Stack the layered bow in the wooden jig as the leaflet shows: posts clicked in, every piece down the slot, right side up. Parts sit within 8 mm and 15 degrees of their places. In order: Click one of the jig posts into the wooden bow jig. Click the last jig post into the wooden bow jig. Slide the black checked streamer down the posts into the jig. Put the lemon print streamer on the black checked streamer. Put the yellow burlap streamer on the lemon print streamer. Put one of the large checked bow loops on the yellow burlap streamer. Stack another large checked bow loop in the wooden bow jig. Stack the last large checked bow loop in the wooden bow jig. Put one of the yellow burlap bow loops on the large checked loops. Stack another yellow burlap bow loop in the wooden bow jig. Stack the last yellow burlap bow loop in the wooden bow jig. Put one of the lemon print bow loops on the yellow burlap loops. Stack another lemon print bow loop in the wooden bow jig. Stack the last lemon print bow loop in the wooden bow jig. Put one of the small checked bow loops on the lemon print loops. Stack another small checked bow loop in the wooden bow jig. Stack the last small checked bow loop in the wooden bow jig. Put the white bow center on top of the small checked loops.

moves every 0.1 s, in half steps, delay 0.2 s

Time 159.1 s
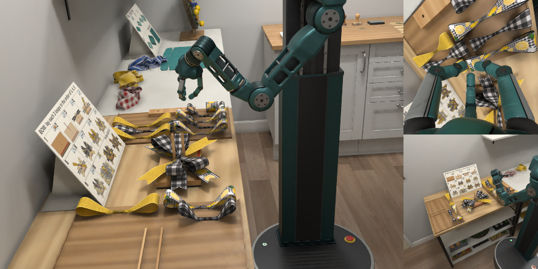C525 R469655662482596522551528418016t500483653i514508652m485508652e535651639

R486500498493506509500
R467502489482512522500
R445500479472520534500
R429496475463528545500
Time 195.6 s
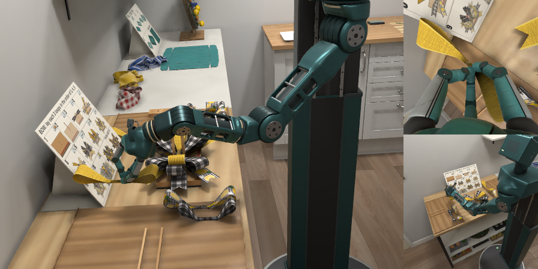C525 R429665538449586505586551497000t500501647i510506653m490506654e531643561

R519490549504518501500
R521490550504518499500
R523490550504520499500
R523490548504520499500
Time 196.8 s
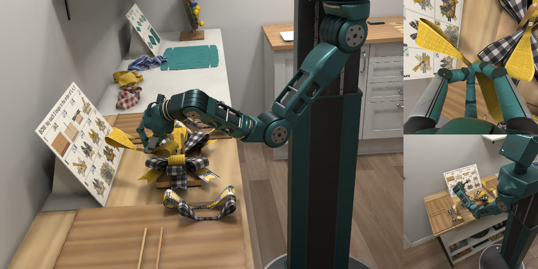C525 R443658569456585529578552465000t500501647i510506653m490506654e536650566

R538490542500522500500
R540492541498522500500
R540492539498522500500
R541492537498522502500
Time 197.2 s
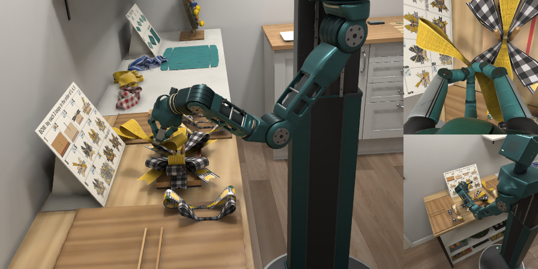C525 R451656578461585535571552453000t500501647i510506653m490506654e538652568

R541492535498522502500
R541494533498520502500
R538494528496520501500
R529496521498514500500
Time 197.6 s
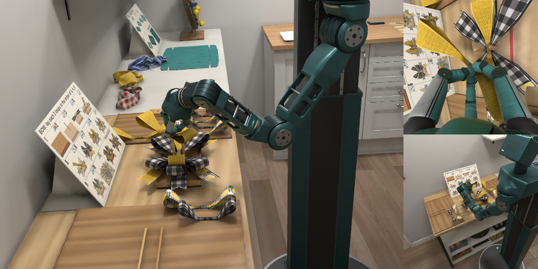C525 R460654586465585539562552442000t500501647i510506653m490506654e541654570

R518498513500510500500
R507500505
hold
R500500500
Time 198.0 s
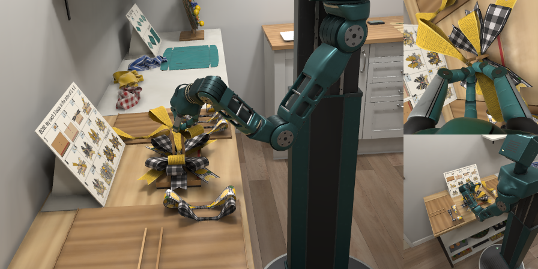C525 R466653591469586541555551434000t500501647i510506653m490506654e542656571

hold
R500502500498500500500
R500506502
R499512504496502499500
R500520502
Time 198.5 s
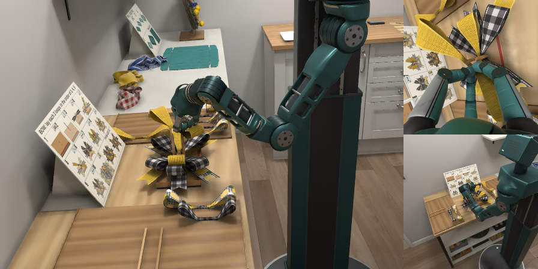C525 R466654591469586541555551434000t500501647i510506653m490506654e542656571

R500526500498500502500
R500538500
R500548500500500500500
R500550500
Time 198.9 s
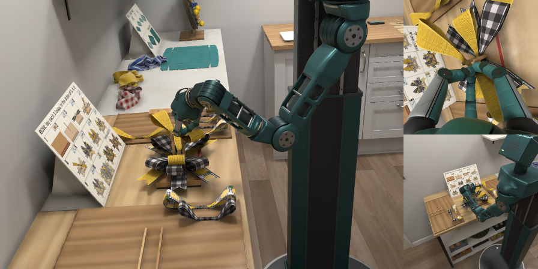C525 R466658592469587539554550432000t500501647i510506653m490506654e543657572

R500550502m529483477
R500542502
R502532502
R502522502
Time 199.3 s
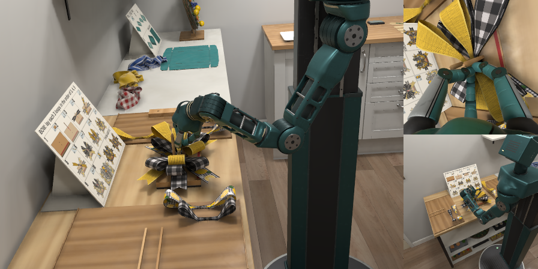C525 R466669591470587539554550432000t500501647i510506653m490506654e548660574

R500512502
R500506502
hold
hold
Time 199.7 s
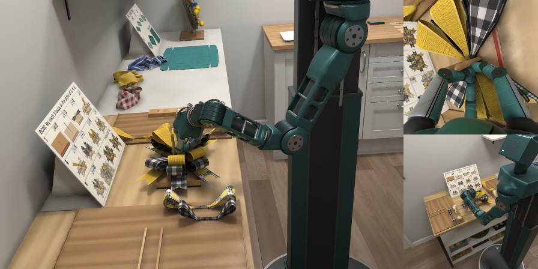C525 R466673592470587539554550432000t500501647i510506653m490506654e550661574

hold
Rt500507495i474485481m526485480
Rt500498500i485492490m515491489
Rt500487504i499499497m501499497
Rt500484505i504502499m496502499
Rt500483505i505503499m495503499
Rt500488504m495503500
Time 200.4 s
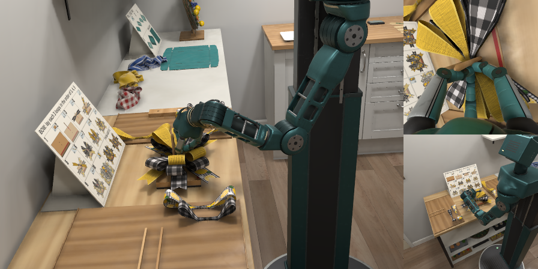C525 R466673592470587539554550432001t500498648i510506653m490506653e550661574

Rt500497501i504503501m498501500
Rt500501500i501501501
R500500498t500503499
Ri499499500
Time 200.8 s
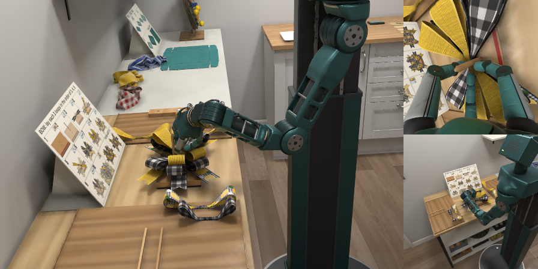C525 R466673592470587539554550432019t500481653i515509652m485508652e550661574

hold
hold
R502490498
R505478495
R508458489
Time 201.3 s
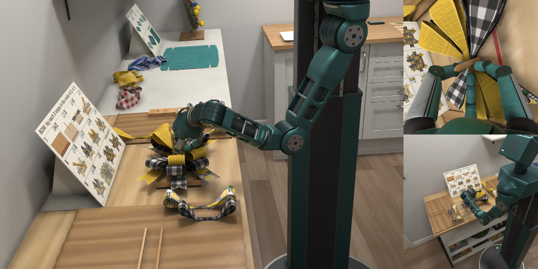C525 R466673592469587539554550432016t500483653i515508652m486508652e550661574

R510442485
R510434485
R512438488
R507454491
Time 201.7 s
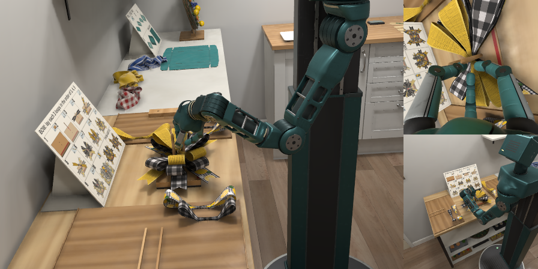C525 R468665590469587539554550432016t500483653i514508652m486508652e548660572

R505472493
R503486496
hold
hold
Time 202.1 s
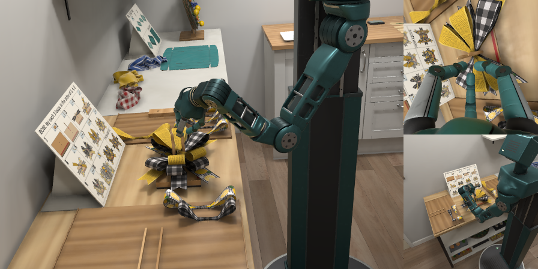C525 R470655587469587539554550432016t500483653i514508652m486508652e544657570

hold
B496500500
B485500500
B469500501
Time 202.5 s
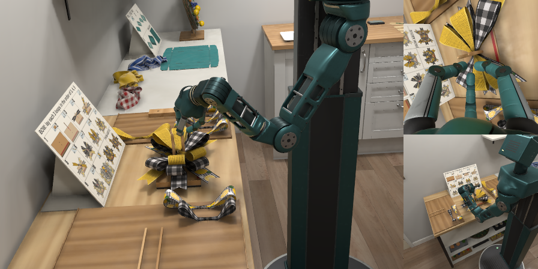C525 R470654587469587539554550432016t500483653i514508652m486508652e544656570

R501500508 B456500502
B446500503
B443500504
B446500504
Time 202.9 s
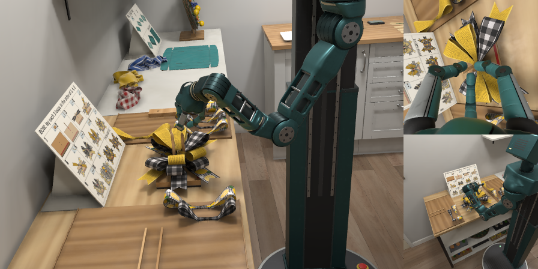C525 R470654601469587540554550433016t500483653i514508652m486508652e544656581

B455500503
B467500502
B483500501
hold
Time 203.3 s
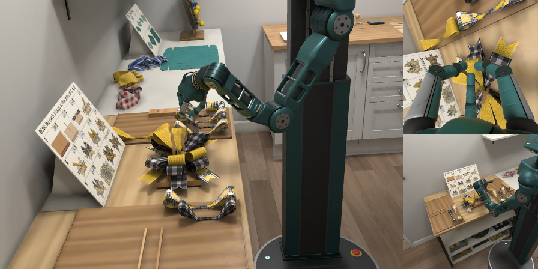C525 R470654622469587539555549433016t500483653i514508652m486508652e544656603

hold
hold
hold
hold
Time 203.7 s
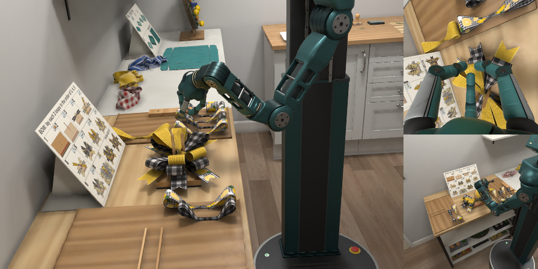C525 R470654623469587539555550433016t500483653i514508652m486508652e545656607

hold
hold
hold
R485502492491502509500
